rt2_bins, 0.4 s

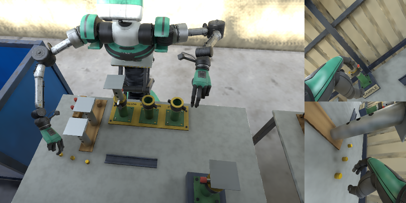R 656 -348 78, 54 -17 -82, 36 93 4, 40, tips 15 19 125, 24 75 126, 7 74 125, -10 41 66, -21 39 60. L 487 372 393, 48 -5 -88, -87 8 -48, 66, tips 15 -6 124, 24 -88 125, 6 -88 125, -10 -40 66, -22 -39 59. Base. Camera 996 237 1074, -58 -6 -81, -9 100 -1

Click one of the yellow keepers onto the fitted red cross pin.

0 127 128 119 124 133 130 149 128 128 128 128 128 128 128 128 128 128 128 128 128 128 128 128 128 128 128 128 128 77 128 128 128 128 128 128 128 128 128 128 128 128 128 128 128 128 128 128
